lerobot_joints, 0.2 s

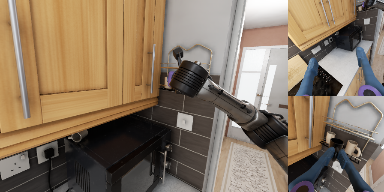R joints 128 49 -89 96 23 -115 -115, 514 -456 298, 48 -87 -8, -88 -48 -1, 10. L joints 37 67 40 121 -63 85 7, 315 355 215, 69 -70 -19, -71 -70 0, 100. Torso joints 299. Camera 306 40 332, 59 -78 -20, -79 -61 5
{"right_j1.pos": 127.7, "right_j2.pos": 48.7, "right_j3.pos": -89.1, "right_j4.pos": 96.1, "right_j5.pos": 22.6, "right_j6.pos": -115.1, "right_j7.pos": -115.4, "right_grip.pos": 10, "left_j1.pos": 36.7, "left_j2.pos": 67.5, "left_j3.pos": 39.8, "left_j4.pos": 121.5, "left_j5.pos": -63.1, "left_j6.pos": 85.3, "left_j7.pos": 6.7, "left_grip.pos": 100, "t1.pos": 299.3}

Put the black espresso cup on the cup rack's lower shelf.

{"right_j1.pos": 136.4, "right_j2.pos": 47.1, "right_j3.pos": -99.3, "right_j4.pos": 93.0, "right_j5.pos": 27.7, "right_j6.pos": -115.2, "right_j7.pos": -112.6, "right_grip.pos": 0, "left_j1.pos": 36.5, "left_j2.pos": 67.0, "left_j3.pos": 40.1, "left_j4.pos": 121.7, "left_j5.pos": -63.2, "left_j6.pos": 85.6, "left_j7.pos": 6.7, "left_grip.pos": 100, "t1.pos": 301.2}
